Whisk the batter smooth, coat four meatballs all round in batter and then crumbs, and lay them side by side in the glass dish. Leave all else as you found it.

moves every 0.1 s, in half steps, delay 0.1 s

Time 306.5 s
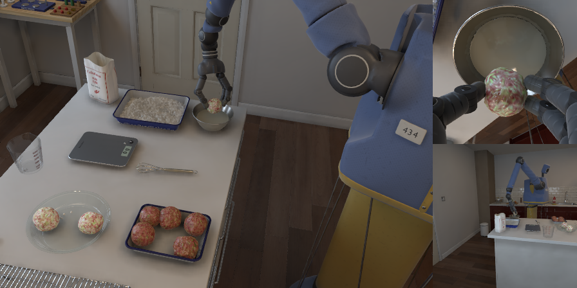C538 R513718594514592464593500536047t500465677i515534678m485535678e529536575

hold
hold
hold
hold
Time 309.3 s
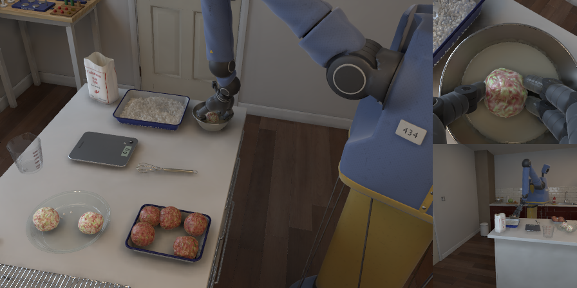C538 R512734592481586548593500536047t500465677i515534678m485535678e501550556

hold
R503498500
R501498501
R501498501
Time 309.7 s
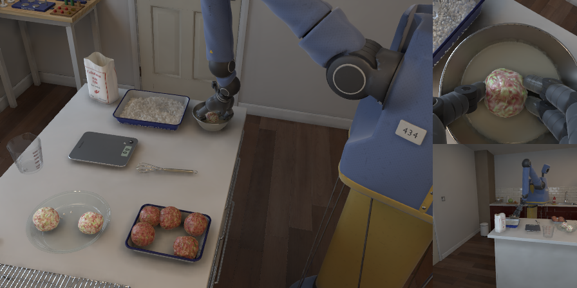C538 R512734592481586548593500536047t500465677i515534678m485535678e501550556

hold
hold
hold
hold
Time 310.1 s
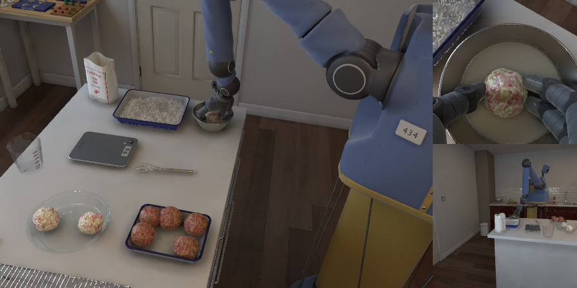C538 R512734592481586548593500536047t500465677i515534678m485535678e501550556

R504496499t500504499
Rt500500499i500501500m500500499
Rt500493500i500507500m500505500
R503496500t500490500i500510500m500508500
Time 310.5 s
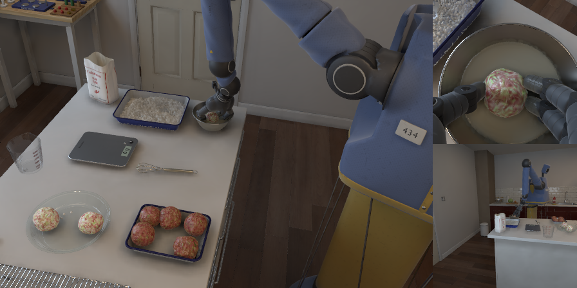C538 R512734592481586548593500536051t500463677i515536678m485537678e501550556

Rt500491500i500509500m500508500
R503496500i500505500
R503496500m500502500
R503494500
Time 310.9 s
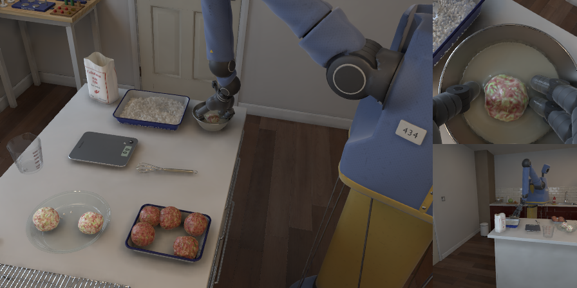C538 R512734593481586548593500536067t500454677i515544678m485544678e501550556

R501486501492500497500
R501480504481500491500
R500480506464500485500
R500482508451500483500
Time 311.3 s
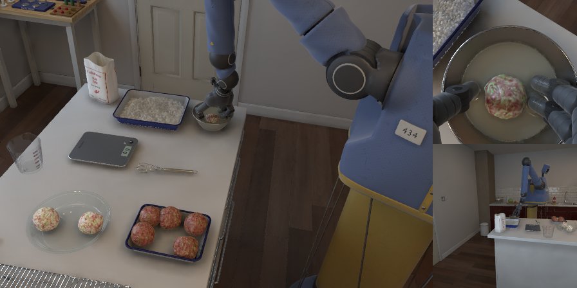C538 R512731593487593536594499535068t500454677i515544678m485544678e508541557

R497486511444498481500
R495492513441498478500
R495496513441498478500e530522559
R497498511439500478500
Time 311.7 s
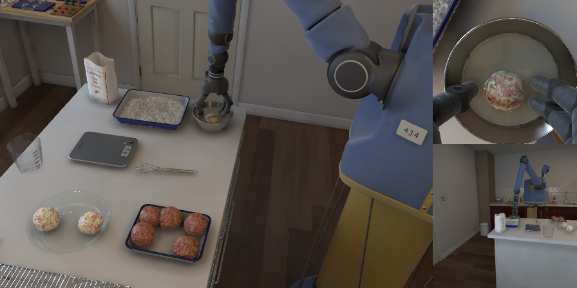C538 R511730594502600496593500536068t500454677i515544678m485544678e517538565

R498502510437500476500e493574566
R500510508446498480500e473594556
R501522507458498484500e477598557
R500528503469500488500
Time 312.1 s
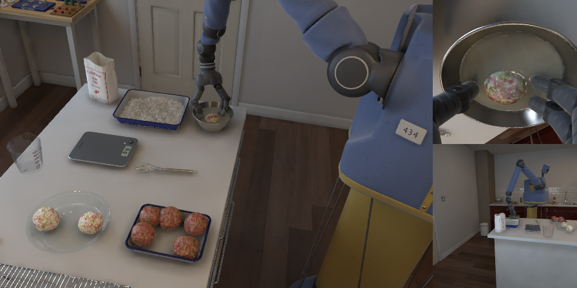C538 R511733595516590459593500536068t500454677i515544678m485544678e515553577

R501524499482500492500
R503514497492500497500
R501504499497500500500
hold
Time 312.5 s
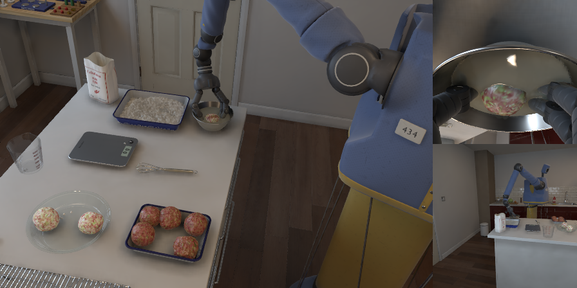C538 R511736595519585451593500536067t500454677i515544678m485544678e515560582

hold
hold
hold
Rt500499500
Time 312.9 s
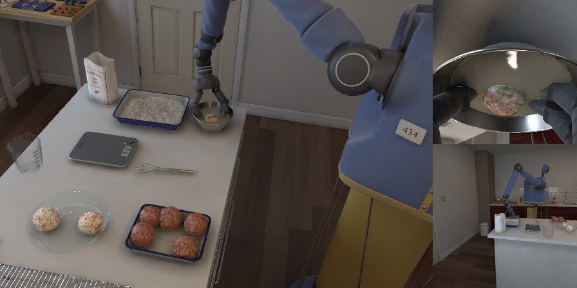C538 R511736595519585451593500536067t500455677i515544678m485544678e515560582

Rt500507500i500493500m500494500
R497498500t500512500i500488500m500488500
R496498501t500512500i500488500m500488500
Rt500511500i500489500m500488500
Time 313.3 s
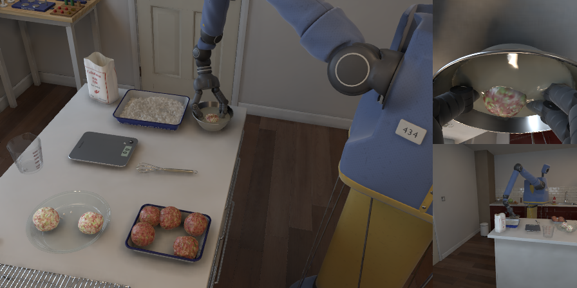C538 R510736596519585451593500536051t500463677i515535678m485538678e515561582

Rt500504499i500498499m500497499
Rt500506499i500496499m500495499
Rt500506498i500496499m500495499
hold
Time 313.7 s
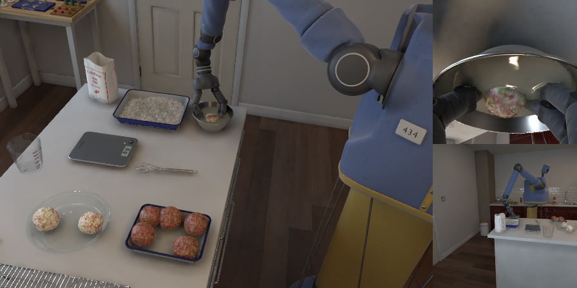C538 R510736596519585451593500536047t500465677i515533678m485536678e515561582

hold
R501492499504500502500
R501486499511500503500
R501482499522500509500
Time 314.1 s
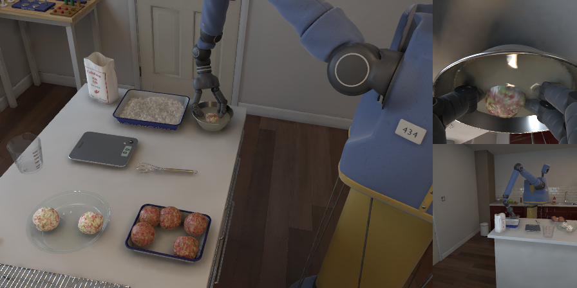C538 R510735596518587454593500536046t500466676i515532678m485535678e514558580

R501482499536500515500
R503486497550502519500
R502490496559502522500
R500494497560500523500
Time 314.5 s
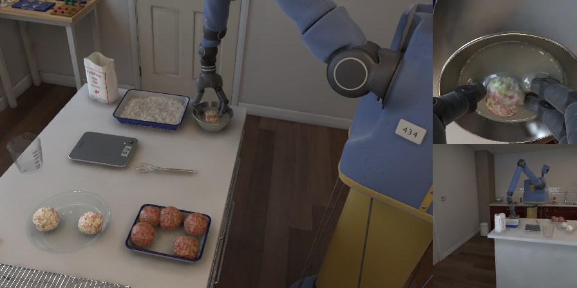C538 R510734597505599485594500535045t500466676i515532678m485535678e512544567

R501498499560500523500
R503500500560500521500
R503502500559500522500
R503504500559500522500
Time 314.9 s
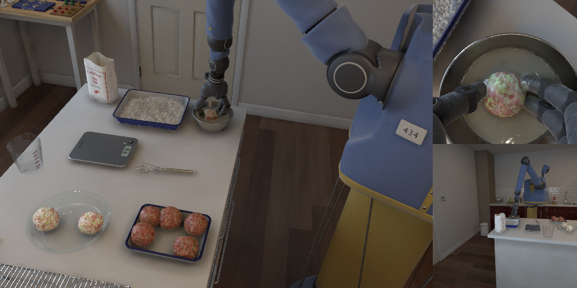C538 R510734598489596528593500536045t500466676i515532678m485535678e506543557

R504504499556502522500
R503506497547502519500
R501508499539500516500
R501508501534500513500
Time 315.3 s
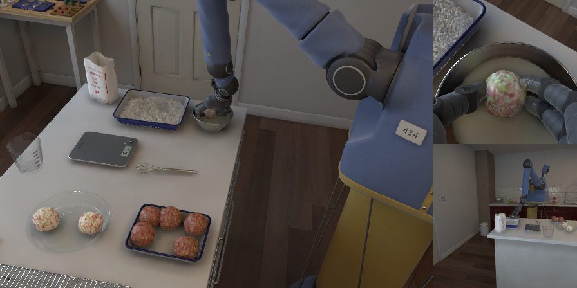C538 R510734599478579558593500536045t500466676i515532678m485535678e494557553

R503508503529500511500e444612492
R503512503525500509500e448610494
R503510500518500508500e462590497
R503498500507502504500
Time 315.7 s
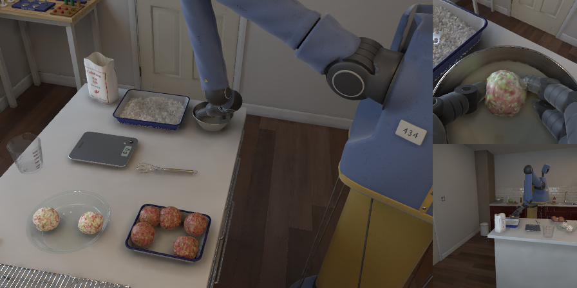C538 R509735599473567569593500537045t500466676i515532678m485535678e485575551

R504484502497502500500
R504472502489502497500
R504464499482500492500
R506458497476500489500
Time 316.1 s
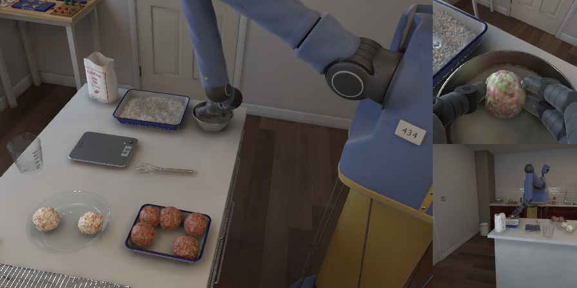C538 R510731599475572565593500536045t500466676i515532678m485535678e488563547

R504452496468500489500
R504450496462500486500
R504450496459500486500
R504458496465500489500
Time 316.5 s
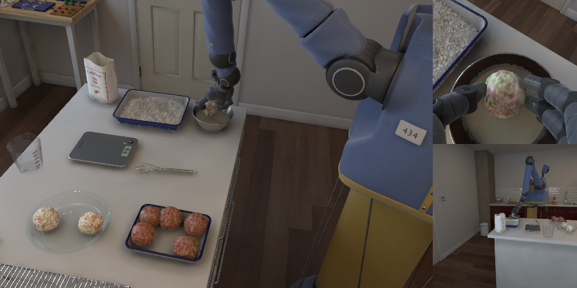C538 R511722597483587547593499536045t500466676i515532678m485535678e504537545

R503466497473498492500
R501482499485498495500
R500492500
hold
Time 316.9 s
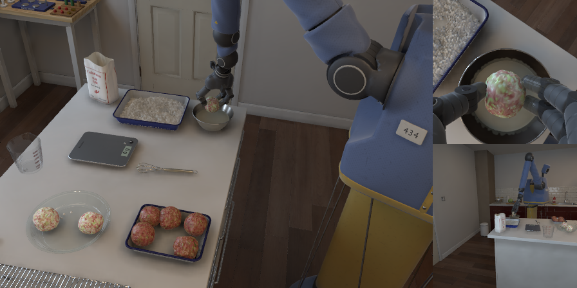C538 R511718597486592535593500537045t500466676i515532678m485535678e511530546

hold
hold
hold
hold
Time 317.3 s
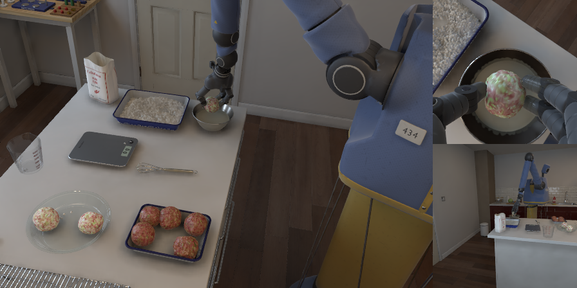C538 R511718597486592535593500536045t500466676i515532678m485535678e511530546

hold
hold
hold
hold
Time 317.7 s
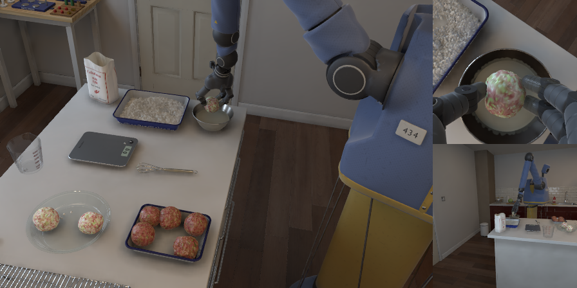C538 R511718597486592535593500536045t500466676i515532678m485535678e511530546

hold
hold
hold
hold
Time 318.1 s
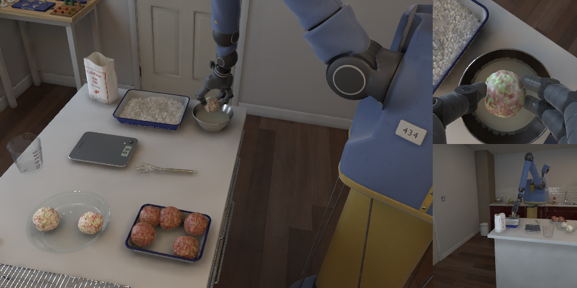C538 R511718597486592535593500536045t500466676i515532678m485534678e511530546

hold
hold
hold
hold
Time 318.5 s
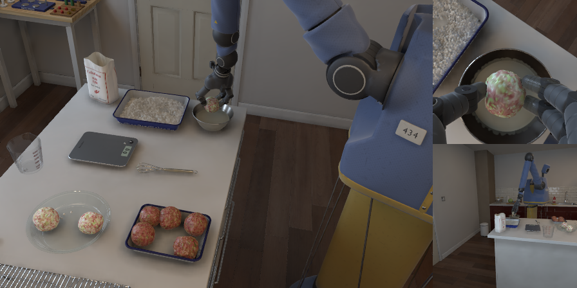C538 R511718597486592535593500536045t500466676i515532678m485534678e511530546

hold
hold
hold
hold
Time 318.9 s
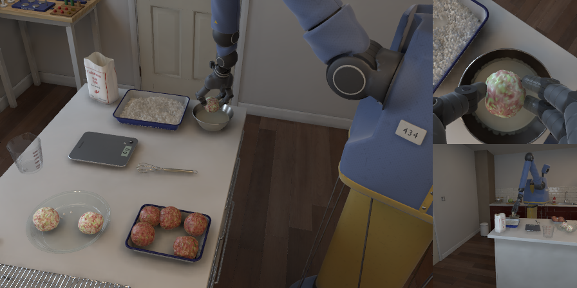C538 R511718597486592535593500536045t500466676i515532678m485534678e511530546

hold
hold
hold
hold
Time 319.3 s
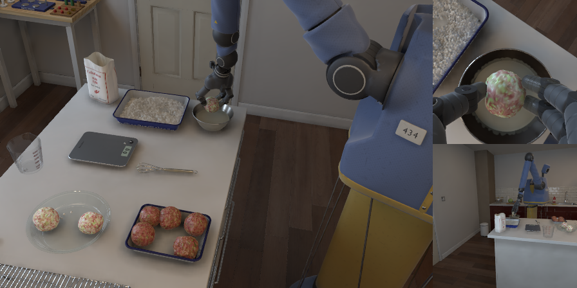C538 R511718597486592535593500536045t500466676i515532678m485534678e511530546

hold
hold
hold
hold
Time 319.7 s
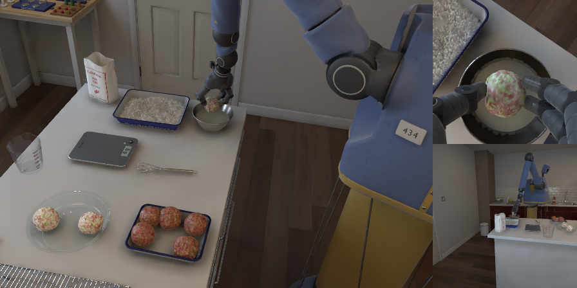C538 R511718597486592535593500536045t500466676i515532678m485534678e511530546

hold
hold
hold
hold
